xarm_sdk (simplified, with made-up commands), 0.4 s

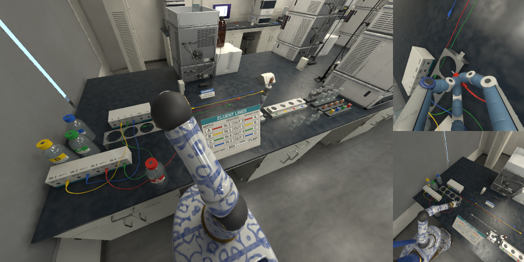R 663 53 187, 60 2 -80, -80 -2 -60, 0, tips 0 -4 139, 11 2 143, -10 2 143. Base. Camera 14 123 797, 62 -23 -75, -35 -94 0
arm.set_servo_cartesian([662.8, 53.1, 186.7, -143.5, 0.1, -88.5])
arm.set_gripper_position(3)
arm.move_thumb(0.0, -3.6, 138.8)
arm.move_index(10.5, 2.1, 143.0)
arm.move_middle(-10.1, 2.4, 142.7)
base.move(0.0, 0.0, 0.0)

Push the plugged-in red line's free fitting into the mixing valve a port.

arm.set_servo_cartesian([662.3, 54.0, 187.4, -143.5, 0.0, -88.5])
arm.set_gripper_position(115)
arm.move_thumb(0.0, 9.5, 129.6)
arm.move_index(-18.7, -10.7, 118.4)
arm.move_middle(18.9, -10.6, 117.6)
base.move(4.6, 62.0, 0.1)
